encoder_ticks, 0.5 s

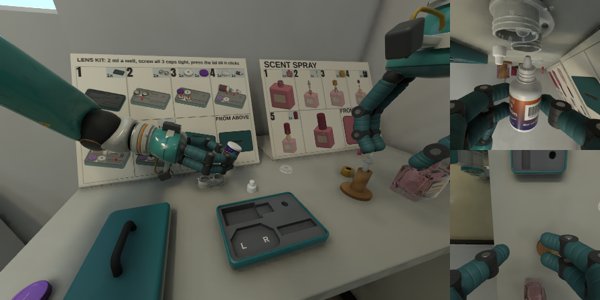R joints 102 100 -87 142 96 -75 60, 313 -289 131, -1 0 -100, 100 6 -1, 32, tips 0 -25 145, 12 24 147, -12 24 147. L joints 108 35 -127 83 -127 -46 121, 467 -95 66, -13 -95 -27, 99 -14 0, 26, tips 0 22 145, 12 -21 146, -12 -21 147. Torso joints 445. Base. Head -14 26. Camera 194 -23 216, 87 -22 -44, -25 -97 0
3212,3184,1058,3661,3146,1194,2729,32,0,-25,145,12,24,147,-12,24,147,3271,2441,600,2990,604,1525,3429,26,0,22,145,12,-21,146,-12,-21,147,445,0,0,2048,1886,2342

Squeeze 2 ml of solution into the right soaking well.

3212,3184,1058,3661,3146,1194,2729,32,0,-26,146,12,24,147,-12,24,147,3272,2442,600,2990,604,1525,3429,11,0,9,141,12,-12,143,-12,-12,144,445,0,0,2048,1886,2340
